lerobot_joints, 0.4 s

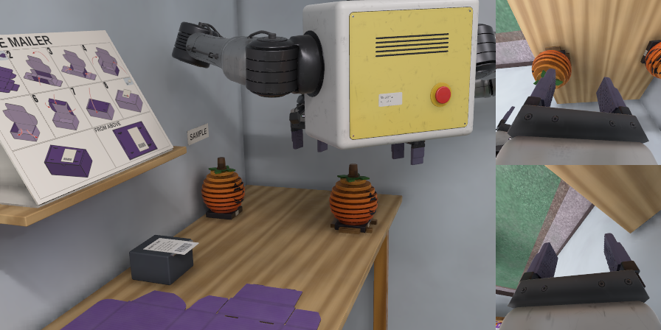R joints 64 65 -86 121 71 -79 -37, 403 -309 186, 0 0 -100, 100 8 0, 79. L joints 98 16 -112 115 89 -69 -139, 398 5 257, 0 0 -100, 83 56 0, 70. Torso joints 431. Base. Camera -1031 609 592, 93 -27 -24, -29 -95 -5
{"right_j1.pos": 64.3, "right_j2.pos": 65.2, "right_j3.pos": -86.0, "right_j4.pos": 121.3, "right_j5.pos": 70.7, "right_j6.pos": -79.3, "right_j7.pos": -37.3, "right_grip.pos": 84, "left_j1.pos": 97.9, "left_j2.pos": 16.0, "left_j3.pos": -111.9, "left_j4.pos": 114.6, "left_j5.pos": 88.8, "left_j6.pos": -69.0, "left_j7.pos": -138.6, "left_grip.pos": 74, "t1.pos": 430.9, "forward.pos": 0.0, "left.pos": 0.0, "turn_left.pos": 0.0}

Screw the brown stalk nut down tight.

{"done": true}
